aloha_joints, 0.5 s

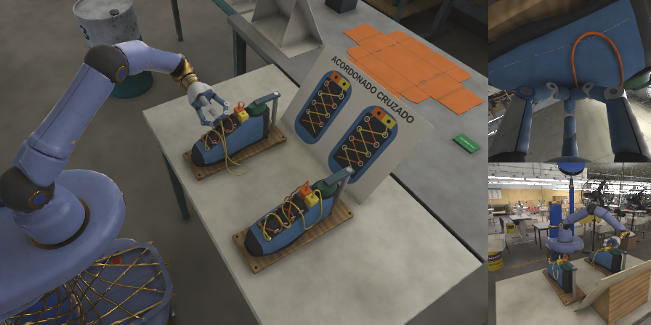R joints -22 56 14 75 -71 101 104, 586 48 125, 14 -94 -30, 59 -17 79, 1, tips 0 -9 133, 8 6 132, -6 3 131. Torso joints 460. Base. Camera 282 -612 856, 31 53 -79, 86 -51 0
[-0.382, 0.973, 0.241, 1.317, -1.244, 1.755, 1.812, 0.01, 0.000, -0.009, 0.133, 0.008, 0.006, 0.132, -0.006, 0.003, 0.131, 0.460, 0.000, 0.000, 0.000]

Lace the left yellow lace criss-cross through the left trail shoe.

[-0.413, 0.994, 0.243, 1.262, -1.234, 1.787, 1.792, 0.00, 0.000, -0.005, 0.130, 0.004, 0.002, 0.129, -0.002, 0.002, 0.129, 0.460, 0.000, 0.000, 0.000]
